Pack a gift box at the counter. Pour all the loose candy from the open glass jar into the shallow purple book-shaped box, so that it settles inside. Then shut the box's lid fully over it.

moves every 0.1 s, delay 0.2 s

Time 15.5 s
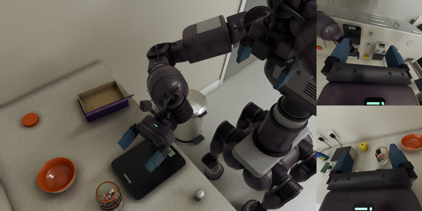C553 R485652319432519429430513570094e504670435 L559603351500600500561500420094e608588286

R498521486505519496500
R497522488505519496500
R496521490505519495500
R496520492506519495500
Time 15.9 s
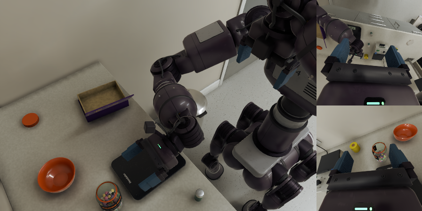C553 R484660313417528451452511587094e509672418 L559603351500600500561500420094e608588286

R496520494506519496500
R496518496505517497500
R496516498504514497500
R496512499503512497500
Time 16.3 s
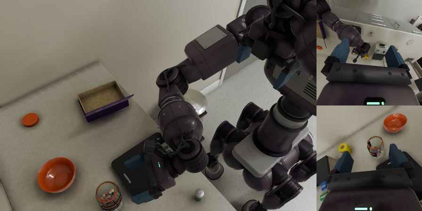C553 R482668309410536477478506597094e514673404 L559603351500600500561500420094e608588286

R497511501503510497500
R498509501502508498500
R498507501502507498500
R498505500501505499500
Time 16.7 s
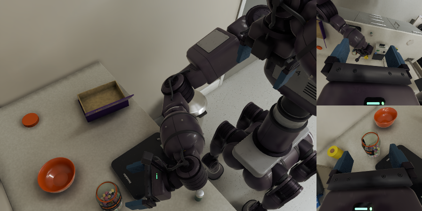C553 R480674309409540495496502600094e519672397 L559603351500600500561500420094e608588286

R498504500501504499500
hold
hold
hold
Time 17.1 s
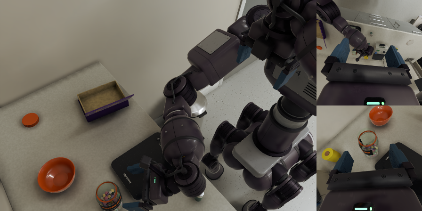C553 R479676309409542503504500600094e520672393 L559603351500600500561500420094e608588286

R494504500
R487509500
R480515501
R477518500
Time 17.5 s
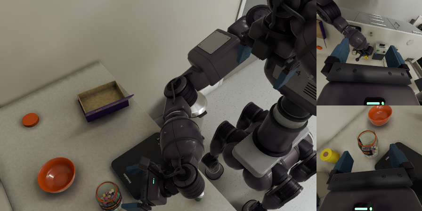C553 R478678309409542504505500600094e521672393 L559603351500600500561500420094e608588286

R474520500
R474520500
R476519501
R480518500
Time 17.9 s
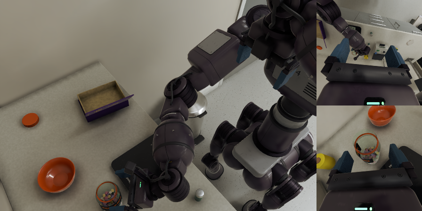C553 R468685309410542504505500600094e521672393 L559603351500600500561500420094e608588286

R487515500
R493512500
R497507500
hold
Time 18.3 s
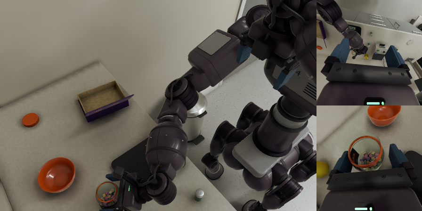C553 R461692309410542504505500600094e522673392 L559603351500600500561500420094e608588286

hold
R500499500500500500461
hold
hold
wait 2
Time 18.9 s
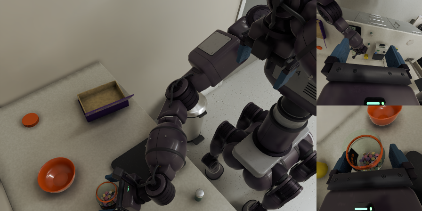C553 R460693309410542504504500600094e522673392 L559603351500600500561500420094e608588286

hold
hold
hold
hold
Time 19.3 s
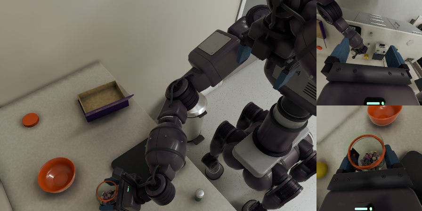C553 R460693309410542504504500600071e522673392 L559603351500600500561500420094e608588286

hold
R500495500
R500488500
R498478501498501499500
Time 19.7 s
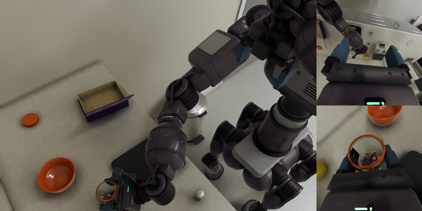C553 R461693309410542504504500600071e522673392 L559603351500600500561500420094e608588286

R494473504496502497500
R484471509493504494500
R474473515491506492500
R466475522489509491500
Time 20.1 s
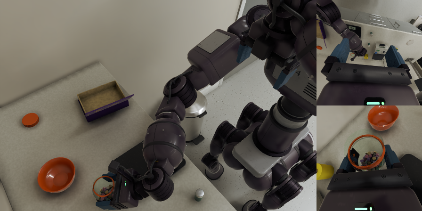C553 R459684310411545504506503600071e520670393 L559602351500600500561500420094e608588286

R463476528489510490500
R463475531488511491500
R464476533488512491500
R467479536487513492500
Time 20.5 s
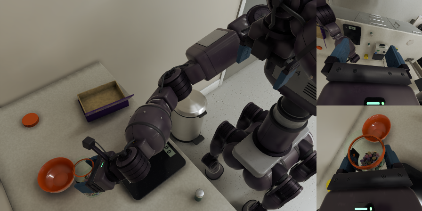C553 R445674320419558507520516597071e515664396 L559603351500600500561500420094e608588286

R470479538487514493500
R474480541488514494500
R478480543488514495500
R483481545488514495500
